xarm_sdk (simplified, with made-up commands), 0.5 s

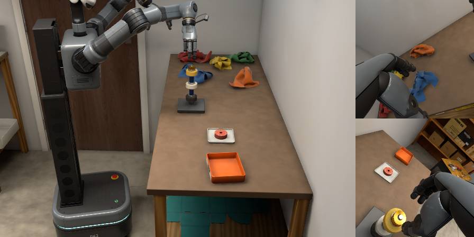R 581 -166 294, 0 1 -100, -20 -98 -1, 49, tips 17 14 123, 27 79 125, 6 80 124, -13 40 67. L 461 131 351, 0 0 -100, -100 0 0, 96, tips 17 13 122, 29 -106 123, 6 -107 125, -13 -40 67. Camera 189 -1934 934, 16 86 -48, 98 -18 0
right.set_servo_cartesian([581.4, -166.1, 293.9, -179.7, 0.0, -11.4])
right.set_gripper_position(434)
right.move_thumb(17.0, 14.3, 123.5)
right.move_index(26.5, 79.5, 124.6)
right.move_middle(5.6, 80.1, 124.2)
right.move_ring(-13.1, 40.2, 66.5)
left.set_servo_cartesian([461.1, 130.8, 351.4, 180.0, 0.0, -90.0])
left.set_gripper_position(850)
left.move_thumb(16.8, 12.9, 121.9)
left.move_index(29.1, -106.0, 123.5)
left.move_middle(5.6, -106.9, 124.6)
left.move_ring(-13.1, -40.0, 66.6)

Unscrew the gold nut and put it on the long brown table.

right.set_servo_cartesian([582.8, -163.0, 255.6, -179.7, 0.0, -11.3])
right.set_gripper_position(431)
right.move_thumb(17.1, 14.1, 123.5)
right.move_index(26.4, 79.8, 124.4)
right.move_middle(5.6, 80.2, 124.1)
right.move_ring(-13.0, 40.0, 66.9)
left.set_servo_cartesian([461.1, 130.6, 351.3, 180.0, 0.0, -90.0])
left.move_thumb(16.8, 12.6, 122.0)
left.move_ring(-12.9, -40.1, 67.2)
